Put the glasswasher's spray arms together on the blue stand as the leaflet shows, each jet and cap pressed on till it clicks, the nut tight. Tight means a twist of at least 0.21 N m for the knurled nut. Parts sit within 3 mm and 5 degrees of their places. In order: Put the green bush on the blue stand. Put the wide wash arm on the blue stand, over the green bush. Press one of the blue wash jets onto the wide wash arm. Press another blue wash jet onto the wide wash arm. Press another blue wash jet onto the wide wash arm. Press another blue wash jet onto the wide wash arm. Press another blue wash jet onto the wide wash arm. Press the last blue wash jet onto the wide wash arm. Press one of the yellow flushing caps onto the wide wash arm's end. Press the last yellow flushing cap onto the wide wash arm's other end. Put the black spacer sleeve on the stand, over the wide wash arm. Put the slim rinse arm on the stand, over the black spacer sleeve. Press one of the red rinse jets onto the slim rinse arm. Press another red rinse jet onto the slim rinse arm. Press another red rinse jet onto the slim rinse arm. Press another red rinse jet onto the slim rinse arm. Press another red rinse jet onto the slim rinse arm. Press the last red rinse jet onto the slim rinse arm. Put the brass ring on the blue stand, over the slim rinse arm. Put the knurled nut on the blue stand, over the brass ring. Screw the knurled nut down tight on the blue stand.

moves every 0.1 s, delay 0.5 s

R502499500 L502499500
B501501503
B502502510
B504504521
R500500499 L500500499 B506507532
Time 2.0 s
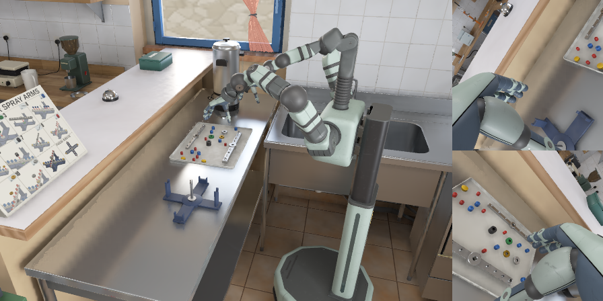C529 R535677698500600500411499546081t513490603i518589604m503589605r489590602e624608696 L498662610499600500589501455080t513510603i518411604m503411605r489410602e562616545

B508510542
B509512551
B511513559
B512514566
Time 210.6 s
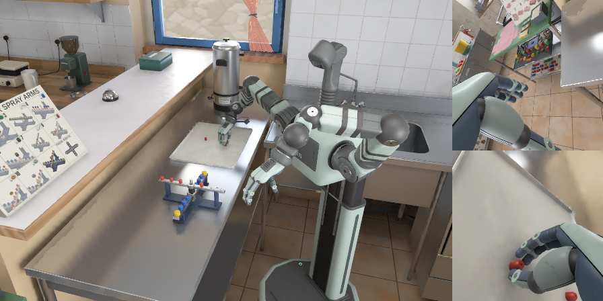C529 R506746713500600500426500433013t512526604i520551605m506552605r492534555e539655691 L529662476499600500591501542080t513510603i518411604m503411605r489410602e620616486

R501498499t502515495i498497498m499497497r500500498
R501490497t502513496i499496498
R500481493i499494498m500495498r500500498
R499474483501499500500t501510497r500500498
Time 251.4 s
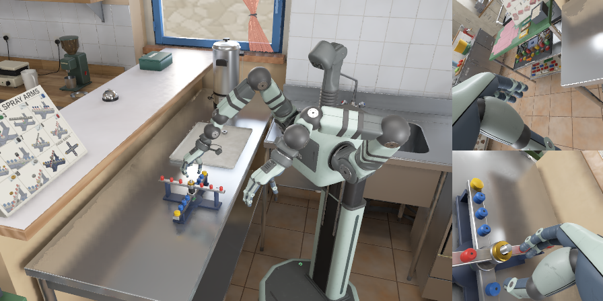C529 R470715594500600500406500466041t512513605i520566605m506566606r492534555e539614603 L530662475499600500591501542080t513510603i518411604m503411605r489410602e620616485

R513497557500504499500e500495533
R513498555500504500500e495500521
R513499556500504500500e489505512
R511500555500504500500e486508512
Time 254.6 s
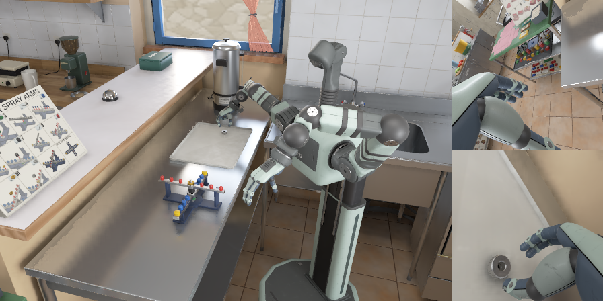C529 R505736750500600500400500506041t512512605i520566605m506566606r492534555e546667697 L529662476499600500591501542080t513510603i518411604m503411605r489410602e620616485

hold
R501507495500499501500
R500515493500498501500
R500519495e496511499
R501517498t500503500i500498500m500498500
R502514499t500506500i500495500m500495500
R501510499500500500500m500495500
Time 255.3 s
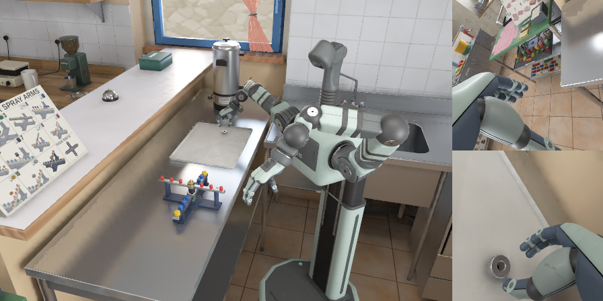C529 R505737750500600500400500506041t512512605i520566605m506566606r492534555e545667696 L529662476499600500591501542080t513510603i518411604m503411605r489410602e620616485

R501505500t500505500i500495500m500494500
Rt500504500i500495500m500494500
Rt500504500i500495500m500494500
Rt500499500i500498500m500499500
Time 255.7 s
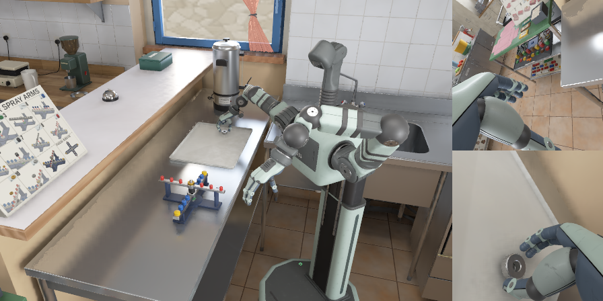C529 R504745749500600500400500504038t512514605i520564605m506565606r492534555e545671697 L529662476499600500591501542080t513510603i518411604m503411605r489410602e620617485

Rt501505499m499497499
Rt501512498i499497499m499495498r500500498
R502498499t501516496i499494498m499493497
R501489499r500500497
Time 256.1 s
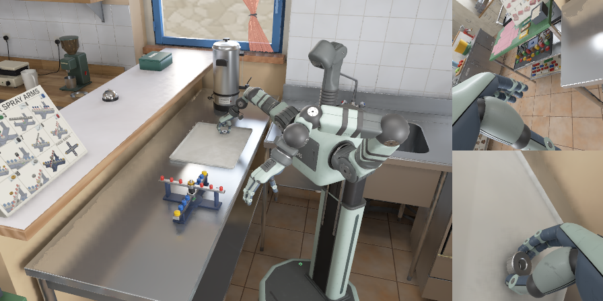C529 R504746749500600500400500504028t512518605i520559605m506559606r492534555e545672697 L529662476499600500591501542080t513510603i518411604m503411605r489410602e620617485

R500479497t501515496i499492498m500492497
R499471488500496500500r500500498
R497467477500491500500r500500498
R493468465500486500500r500500498
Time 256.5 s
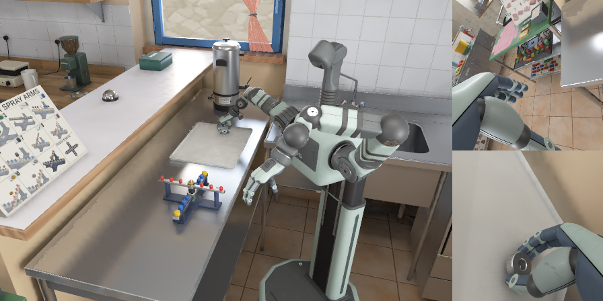C529 R505746749500600500400500504027t513520605i520559605m505559606r492534554e545672697 L529662476499600500591501542080t513510603i518411604m503411605r489410602e620617485

R491471454500482500500e482462480
R490476449500480500500r500500498e487459478
R489479446499480500500e492459477
R490482445499481500500e495463477
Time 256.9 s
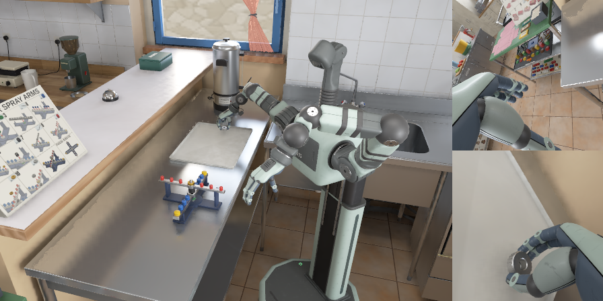C529 R504736744500600500400500499026t513520604i520558605m505559605r492534551e540663694 L529662476499600500591501542080t513510603i518411604m503411605r489410602e620617485

R490483445499480500500t500514497r500501498e497466477
R490485445499480500500e494472475
R490487446500481500500e494475474
R490488446500481500500e492479472
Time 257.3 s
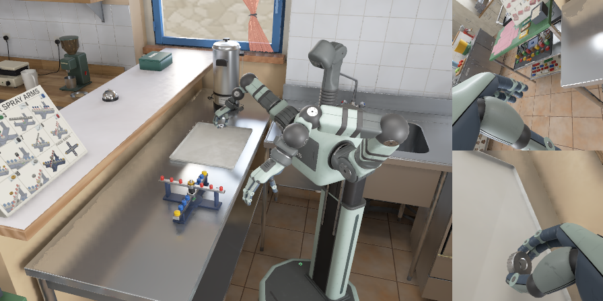C529 R499727727500600501403500475026t513520604i520558605m505559605r492534550e535650687 L529662476499600500591501542080t513510603i518411604m503411605r489410602e620616485

R490488445499481500500t501515496r500501499e490483471
R490489445499481499500e494483473
R490490444500480500500e495484472
R490490445500481500500
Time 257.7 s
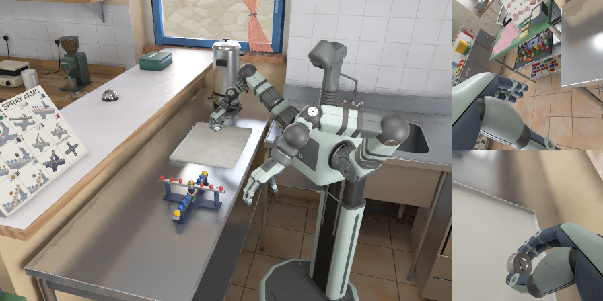C529 R494720702499600501416500446026t512520605i520558605m505558605r492535547e532633673 L529662476499600500591501542080t513510603i518411604m503411605r489410602e620616485

R490491445500481500500
R490492445499481500500
R490493445499481500500
R490493445500481500500e498494477
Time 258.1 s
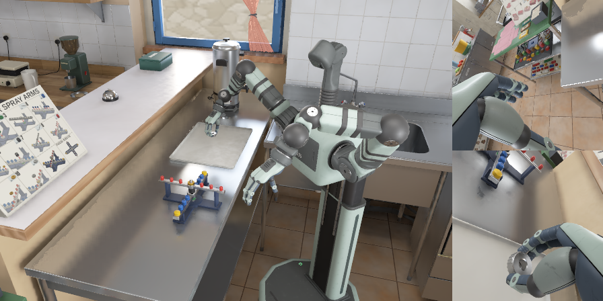C529 R489716681500600500431500427026t512520604i520558605m505558605r492536547e529628664 L529662476499600500591501542080t513510603i518411604m503411605r489410602e620616485

R490493445500481500500e499495479
R490493446499481500500
R489494445499481500500
R489495445500481501500
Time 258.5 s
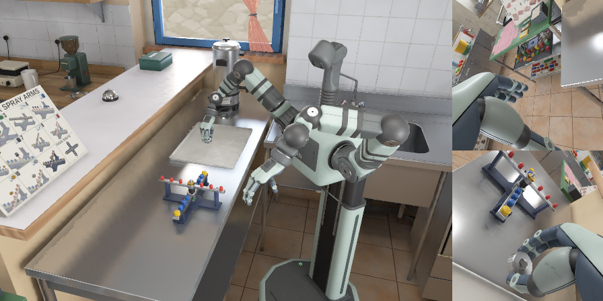C529 R484713658500600500454500411026t512520604i520558605m505558605r492536546e525624651 L529662476499600500591501542080t513510603i518411604m503411605r489410602e620616485

R489496445500481501500
R490496445499481500500
R489496445499481500500
R489498447500481500500
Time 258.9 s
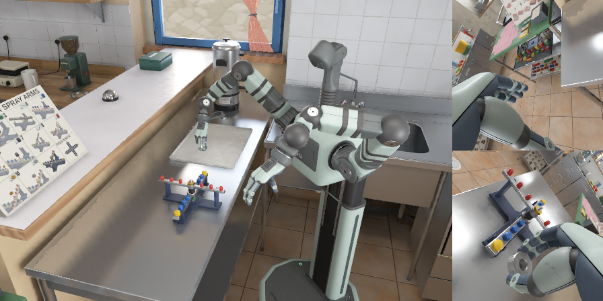C529 R479711635500600500481500402026t512520604i520558605m505558605r492536546e524622641 L530662476499600500591501542080t513510603i518411604m503411605r489410602e620616486

R490499448500482501500
R491500453499484501500e485521492
R493501460499487500500e485523496
R495504471499491500500
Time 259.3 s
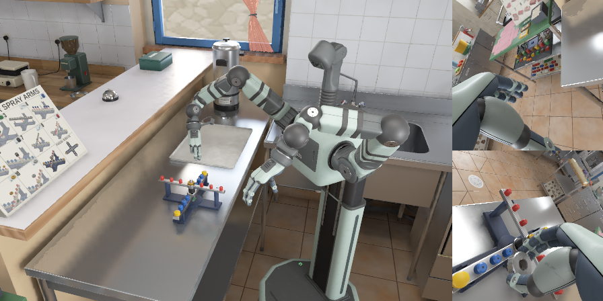C529 R472709608500600500512500401026t512520604i520558605m505559605r492536546e518626630 L530662476499600500591501542080t513510603i518411604m503411605r489410602e620616486

R497505480499493501500
R499503489
hold
hold
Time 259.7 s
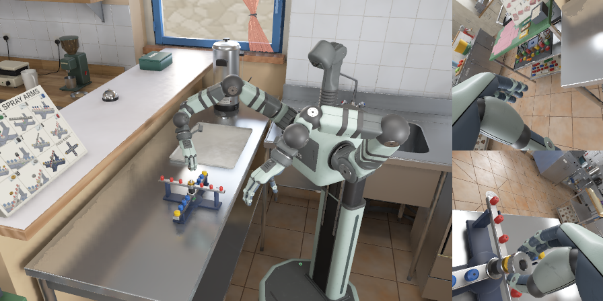C529 R468710588500600500535500407026t512520604i520558605m505559605r492536546e512635625 L529662476499600500591501542080t513510603i518411604m503411605r489410602e621616485

hold
hold
R501500501
hold
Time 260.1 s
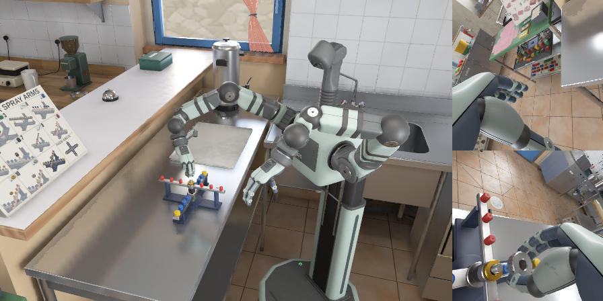C529 R466712582500600500541500409026t512520604i520558605m505559605r492536546e510639623 L529662476499600500591501542080t513510603i518411604m503411605r489410602e621616485

R501501502
hold
hold
hold
R505503503501500500500
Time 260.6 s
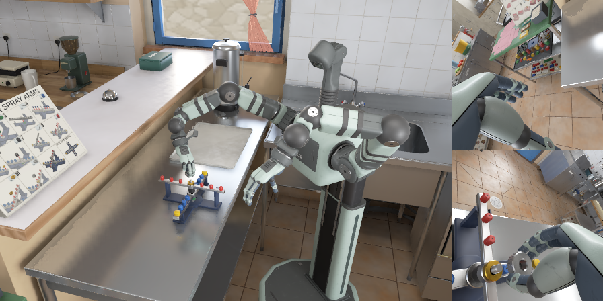C529 R467712582499600499541500409026t512520604i520558605m505559605r492536546e510639623 L530662476499600500591501542080t513510603i518411604m503411605r489410602e621616485

R508507505
R506509503
R503510502
R502510501
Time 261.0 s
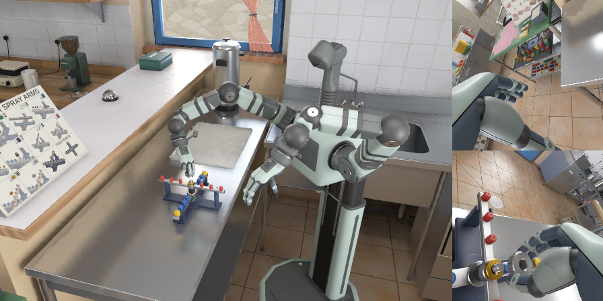C529 R466712583499600499541500409026t512520604i520558605m505559605r492536546e510639623 L530662476499600500591501542080t513510603i518411604m503411605r489410602e621616485

R501508501
R501506500
R501504500
R502502501
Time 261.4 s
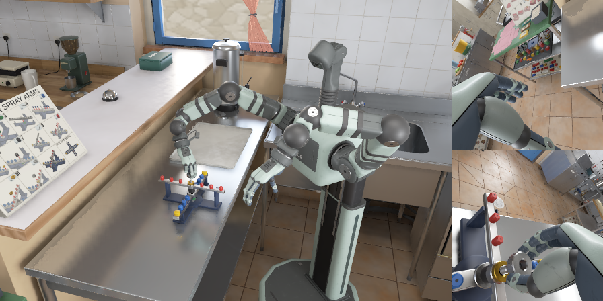C529 R468715584500600500541500409026t512520604i520558605m505559605r492536546e510639622 L530662476499600500591501542080t513510603i518411604m503411605r489410602e621616485

hold
hold
R502500499501522500500
R501499499501545500500t501516496m501492498
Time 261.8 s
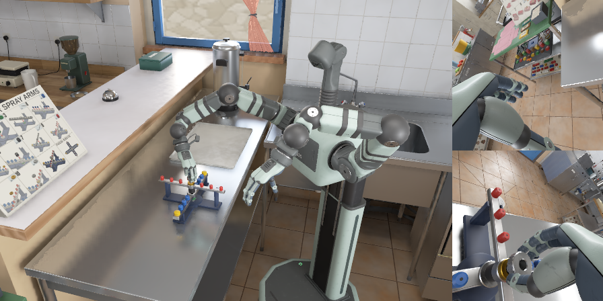C529 R468719584500600500541500409026t512520604i520558605m505559605r492536546e509641621 L529662476499600500591501542080t513510603i518411604m503411605r489410602e621616485

R501499500501555500500
R501500501501555500500
R501500501501555500500
R501500501501556501500
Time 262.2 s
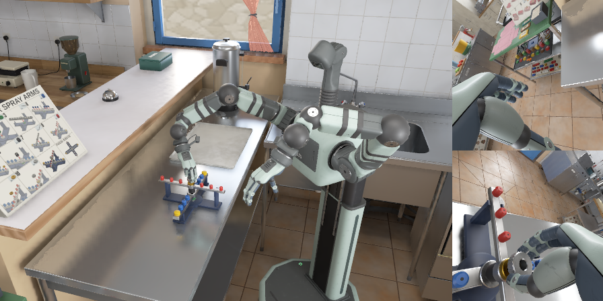C529 R468719584500600500539500408026t512520604i520558605m505558605r492536546e511638620 L529662476499600500591501542080t513510603i518411604m503411605r489410602e621616485

R502501501501556501500
R502501502501556500500t504516496e533492463
R502501502501556500500e524495476
R502501502501556500500e512500485
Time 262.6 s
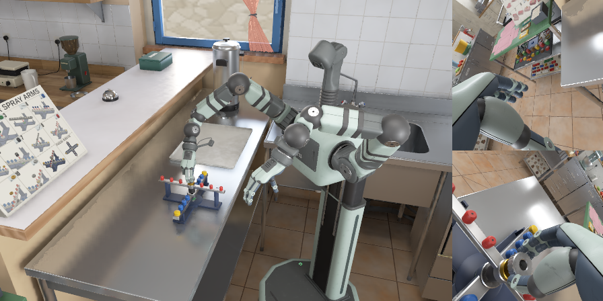C529 R468719584501600501472501404026t510520604i520557605m506559606r492536546e520626614 L530662476499600500591501542080t513510603i518411604m503411605r489410602e621616486

R501500502501556500500i498491498m500490497e501506487
R501500502501556500500e493514485
R501500502500556500500e487521484
R502500502500553500500t501512497i499493499m499493498e484525483
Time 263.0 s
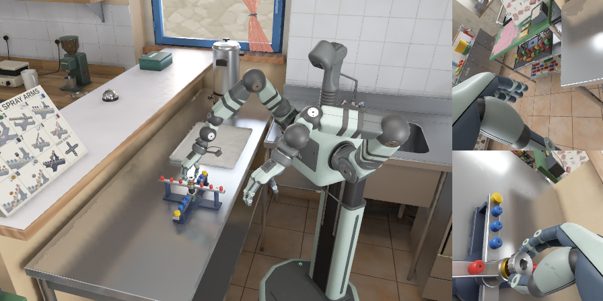C529 R468719583501600501411501454026t510521604i520558605m506559606r492536546e535618600 L530662475499600500591501542080t513510603i518411604m503411605r489410602e620616486

R502500502500533500500t500504499i500498499m500498499
R502500502500507500500t499500500i500501500m500501500
R502500502500478500500t500499500
R502500502500456500500i500501500m500501500
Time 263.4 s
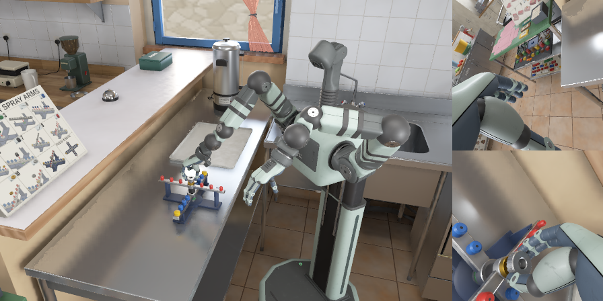C529 R468719584501600500405501532026t513520604i520559605m506559606r492536546e537620595 L530662475499600500591501542080t513510603i518411604m503411605r489410602e620616485

R501500501499445500500t500499500i500501500m500501500
R500500500499443499500t500497500i500502500m500503500
R500500499499444499500t500496500i500503500m500505500
R501500500499443500500m501505500
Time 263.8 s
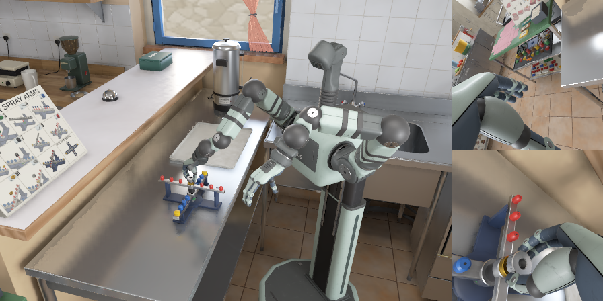C529 R468719584501600500428501569028t513519604i521560605m506560606r492536546e534624592 L529662475499600500591501542080t513510603i518411604m503411605r489410602e621616486

R501499501498444500500m500503500
R500498501498444500500i499500500m500500499r500499504
R500498501499443500500
R500499501499443500500m499498500r500499504
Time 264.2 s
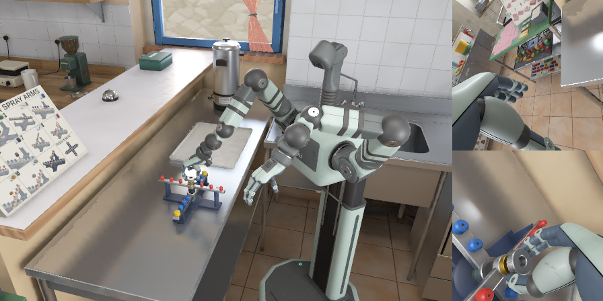C529 R468719584501600501400501499033t513517605i521563605m506563606r492536546e533617608 L530662476499600500591501542080t513510603i518411604m503411605r489410602e620616486

R500499501499443500500m499499500r500499505
R500500501499443500500t500502500i500498500m499499500r500499505
R501500501499443500500t500505500i500495500m500496500
R501499502500447500500m500495500
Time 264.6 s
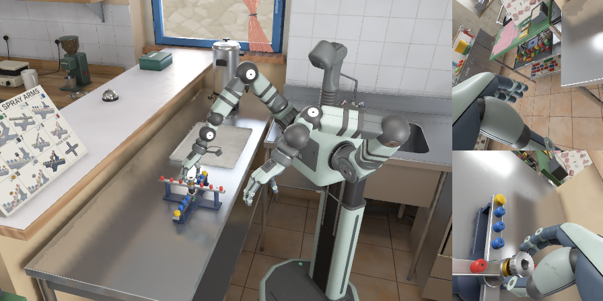C529 R468719583501600501425501434038t513515604i520565605m506566606r492536547e526618624 L530662476499600500591501542080t513510603i518411604m503411605r489410602e620616485

R501499502500466500500t499500500i500495500m500495500r500500501
R501500501500488500500t499498500i500495500m500495500
Ri500495500m500497500
R502499501t500504499i500498499m500499499
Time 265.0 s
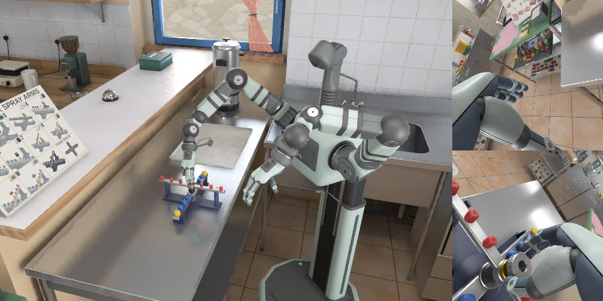C529 R468719583500600501497501400037t513515604i520564605m505564605r492534553e516629631 L530662476499600500591501542080t513510603i518411604m503411605r489410602e620616485

R501499501500504500500t500511498i500496499m500497498r500500498
R501500501500523500500t501517496i499494498m500494497
R501500500500544500500t501511498i499495499m500495499r500500497
R502499500501555500500i499495499
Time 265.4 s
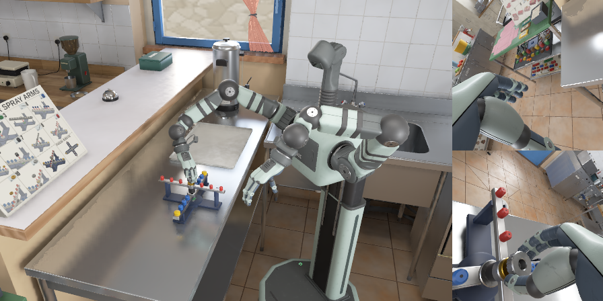C529 R468719584499600500546501411030t513517605i520559606m505559605r492534555e510639629 L529662476499600500591501542080t513510603i518411604m503411605r489410602e621616485

R502499500501556500500t501511498i499494499m500494499r500500498
R502500500501557500500t502512498m500493498r500500498
R501500501501557500500t503514497i499493498m499492497r500500498
R502500501501557500500t504515497r500500498e522482472
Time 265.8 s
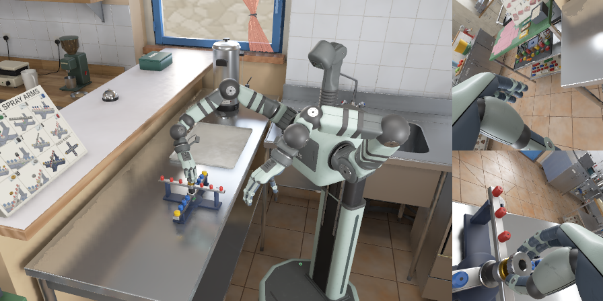C529 R468720584500600500525500403026t512519604i520558605m505558605r492534554e514632630 L529662476499600500591501542080t513510603i518411604m503411605r489410602e620616485

R502501502501556500500t503514497r500500498
R502500502501557500500i499492498r500500498
R502500502501557500500
R502501502501557500500
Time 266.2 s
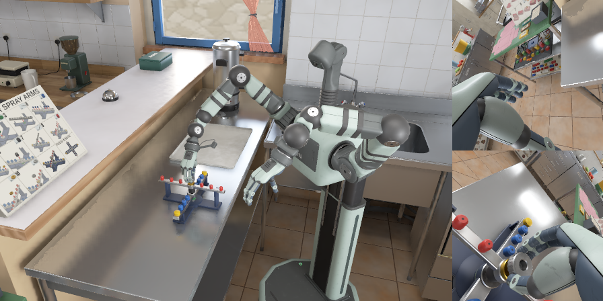C529 R468719584500600501456501410026t511519604i520557605m506559605r492534552e522622629 L530662476499600500591501542080t513510603i518411604m503411605r489410602e620616486

R502501502501557500500r500501499
R502500502501558500500
R502501502501554500500t500510497i499493498m500494498
R503501502501534500500t499504499i500498499m500498499
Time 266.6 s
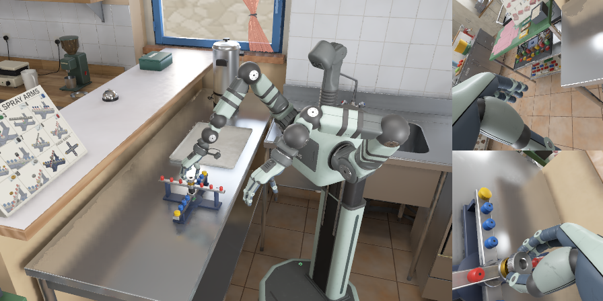C529 R468719584501600500402501481026t513520604i520558605m505559605r492534549e533617608 L530662475499600500591501542080t513510603i518411604m503411605r489410602e620616486

R503500502500508500500t499500500i500501500m500501500r500499501
R502500502500478499500m500501500
R502500502500455499500t500499500i500501500m500501500
R502500501499444499500i500501500m500502500
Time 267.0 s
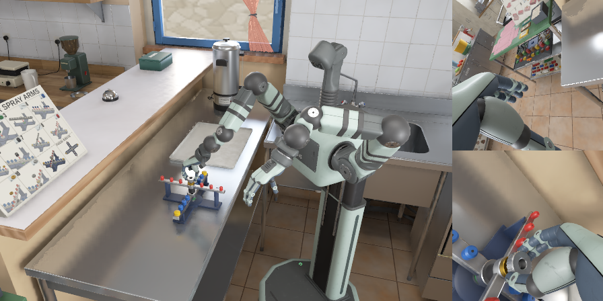C529 R468719583500600499419501559026t514520604i520558605m505559605r492535548e534625592 L530662475499600500591501542080t513510603i518411604m503411605r489410602e620616486

R501500500499443499500t500497500i500503500m500504500
R500500499499444500500i500502500
R501500499499443500500i499502500
R501499500498443500500r500500501
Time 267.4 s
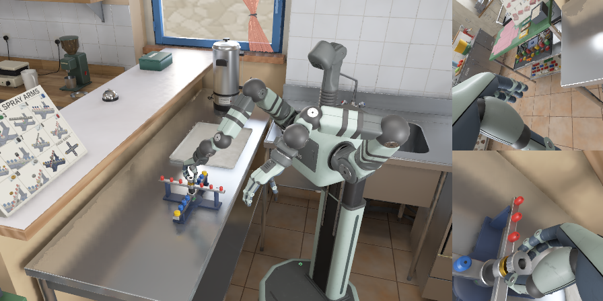C529 R468719584501600500418500557029t514518605i520560605m505560605r492534549e534622595 L530662475499600500591501542080t513510603i518411604m503411605r489410602e621616486

R501499501498444500500t499499500r500500503
R500499501499444500500r500500504
R500499501499443500500r500500504
R500499500499442500500r500500504
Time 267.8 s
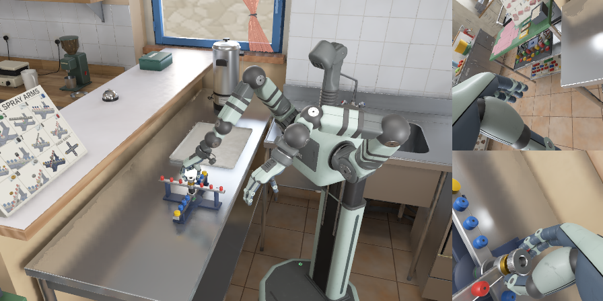C529 R468720584501600501401501490034t514516604i520563605m505563605r492534549e533617608 L530662476499600500591501542080t513510603i518411604m503411605r489410602e620616486

R500499501499443500500t499502500i500498500m501499500
R501499501499444500500t499505500i500495500m501496500
R501499501500448500500
R501500502500467500500t499500500i500495500m500496500
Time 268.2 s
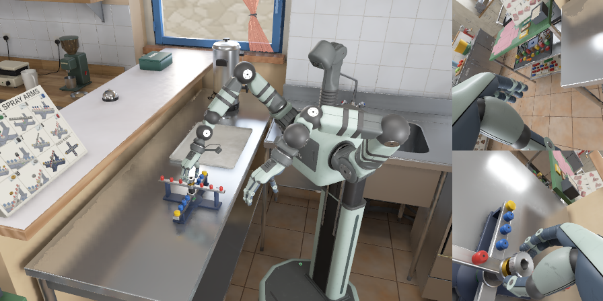C529 R468719584500600501448501415036t513515604i519564605m505564605r492534552e522623629 L530662476499600500591501542080t513510603i518411604m503411605r489410602e620617486

Rt500499500i500495500m500496500
Rt500502500i500499500m499500500
Rt501509498i500496499m500497499r500500499
R501499501500504500500t501516496i500494498m500495498r500500497
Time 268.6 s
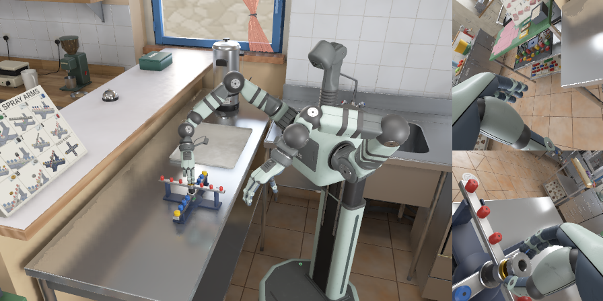C529 R468719584499600500527501404032t513517605i519562605m506562605r492534555e511636630 L529662476499600500591501542080t513510603i518411604m503411605r489410602e620617486

R501500500500523499500t502516496i499493498m500493498
R502499499501543500500t502515497i499492498m500492498
R502499500501554500500r500500498
R502499500501556500500r500500498
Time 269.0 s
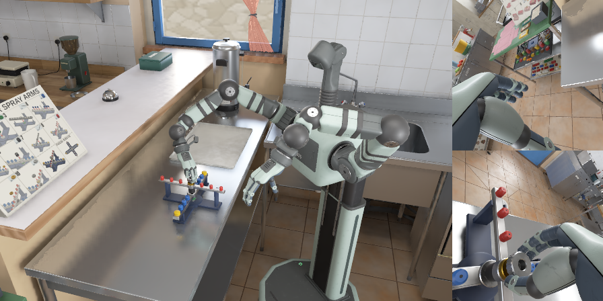C529 R468719584499600500546501411030t512517605i520559606m505559605r492534555e510639629 L530662476499600500591501542080t513510603i518411604m503411605r489410602e621616486

R502500500501557500500r500500498
R502500500501557500500
R502500501501557500500t503515496r500500498
R502501501501557500500
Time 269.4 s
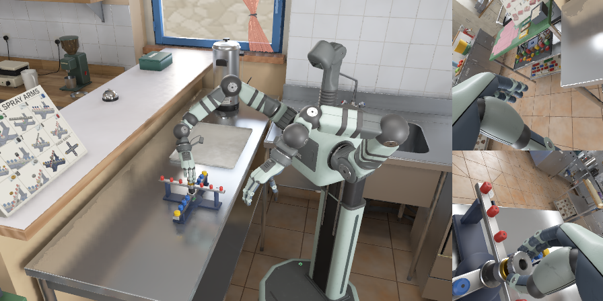C529 R468720584500600501506501400026t512519604i520558605m505558605r492534552e516629630 L529662476499600500591501542080t513510603i518411604m503411605r489410602e621616486

R502501501501557501500
R502501502501557501500t503514496r500501498
R502501502501557500500
R502501502501557500500
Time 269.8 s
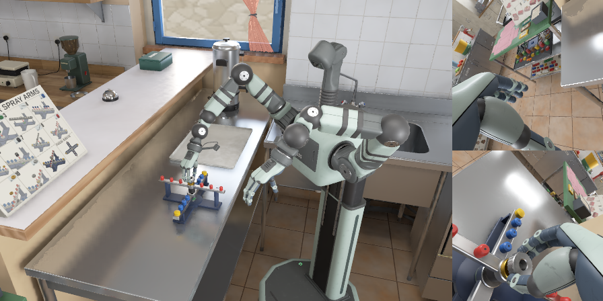C529 R468719584501600501439501421026t511520604i520558605m506559605r492534550e524620627 L530662476499600500591501542080t513510603i518411604m503411605r489410602e620616486

R502501502501558500500
R502500502501554500500t500510498i499493499m499494498r500501500
R502500501500533500500t500504499i499498499m500498499
R502500502500507500500t499500500i500501500m500501500r500499500
